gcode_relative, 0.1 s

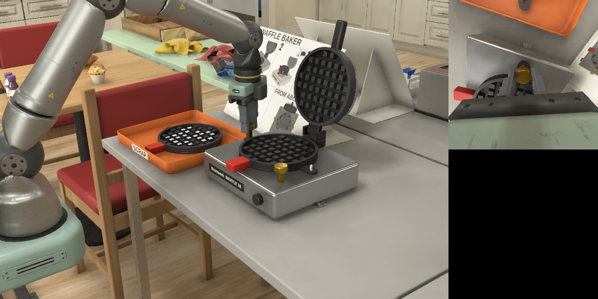R 590 -75 112, 0 0 -100, 92 40 0, 28. Camera -157 -1135 607, 49 78 -40, 83 -55 -4

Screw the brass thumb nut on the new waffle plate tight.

G91 G1 X0.0 Y0.0 Z0.0 A0.0 B0.0 C-11.4 S0.3
